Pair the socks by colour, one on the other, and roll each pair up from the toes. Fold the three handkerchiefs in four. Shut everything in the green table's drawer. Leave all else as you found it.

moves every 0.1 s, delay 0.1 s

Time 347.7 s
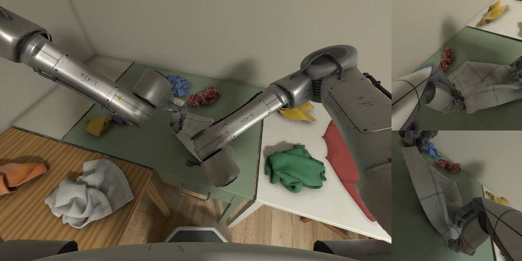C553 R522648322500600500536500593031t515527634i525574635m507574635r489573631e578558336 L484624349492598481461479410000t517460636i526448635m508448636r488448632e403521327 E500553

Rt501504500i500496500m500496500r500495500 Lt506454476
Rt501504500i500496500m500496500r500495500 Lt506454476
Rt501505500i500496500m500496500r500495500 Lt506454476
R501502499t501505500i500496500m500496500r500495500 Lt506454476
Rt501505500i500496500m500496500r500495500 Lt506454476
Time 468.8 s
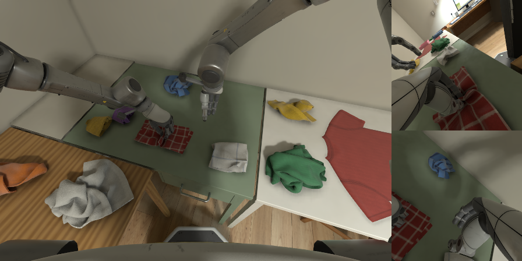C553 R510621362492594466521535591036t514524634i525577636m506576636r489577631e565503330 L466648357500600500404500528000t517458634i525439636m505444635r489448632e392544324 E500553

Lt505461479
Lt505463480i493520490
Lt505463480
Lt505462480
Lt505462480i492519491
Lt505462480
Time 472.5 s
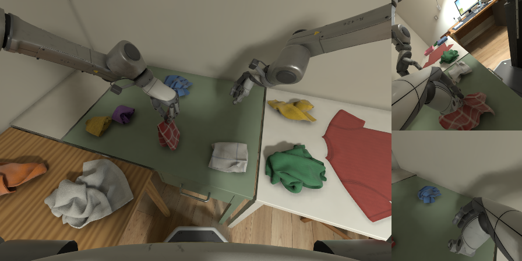C553 R540611376451586491507514599036t514524634i525577636m506576636r489577631e618513311 L476615353500600500404500528000t518454634i526442636m505444635r489448632e394518321 E500553

R517495505504500507500 L519487492t505464480
R513495504503500506500 L521489491t505464480
R510496504503500505500 L520491491t505464480
R506498502 L512495495t505464480
L504498497t505464480
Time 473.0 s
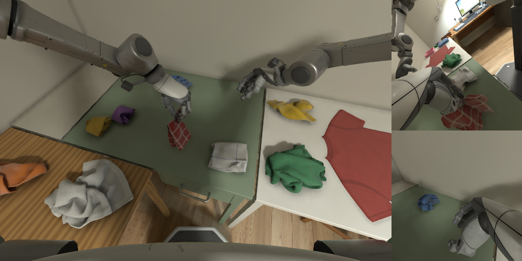C553 R547609380443582495505509599036t514524634i525577636m506576636r489577631e627521305 L486610349500600500404500528000t518454634i526442636m505444635r489448632e399514323 E500553

R498499498 Lt505464480
Lt505464480
Lt505464480
R499499498 Lt505464480
R498499498 L499500499t505464480
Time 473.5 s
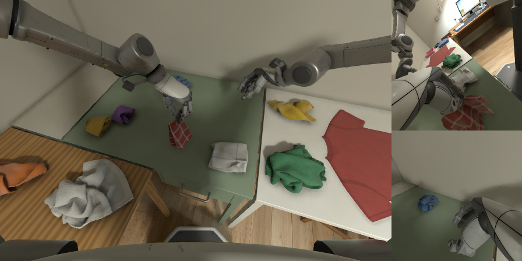C553 R547609380443582496505509599036t514524634i525577636m506576636r489577631e628521305 L486610349500600500404500528000t518454634i526442636m505444635r489448632e400514323 E500553

R496499498 L498500500t505464480
Lt505464480
Lt505464480
R499499498501500500500 Lt505464480
Lt505464480
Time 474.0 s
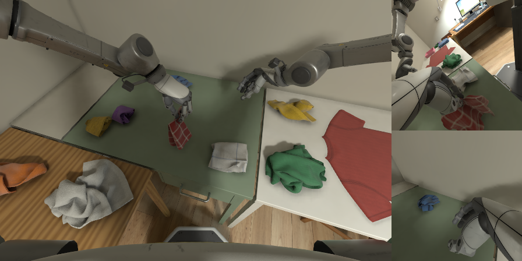C553 R546609379442582496505509599036t514524634i525577636m506576636r489577631e627520305 L486610349500600500404500528000t518454634i526442636m505444635r489448632e400514323 E500553

Lt505464480
Lt505464480
Lt505464480
Lt505464480
Lt505464480
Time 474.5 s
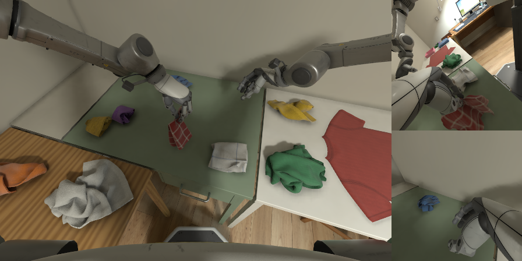C553 R546609379442582496505508600036t514524634i525577636m506576636r489577631e627520305 L486610349500600500404500528000t518454634i526442636m505444635r489448632e400514323 E500553

Lt505464480
Lt505464480
Lt505464480
Lt505464480
Lt505464480
L501499500500499500500t505464480
